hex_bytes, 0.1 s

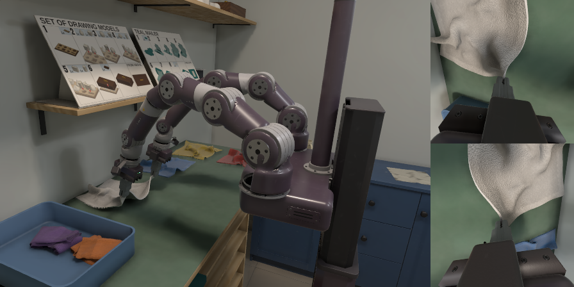R -233 514 1207, -22 97 9, -89 -24 39, 3. L -309 517 1018, -20 97 10, 88 23 -41, 3. Base. Camera 1463, 1 29 96, 100 -5 0

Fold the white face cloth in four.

7E67D67787E980A7EBFE48018287748117F17FDFF1800800800
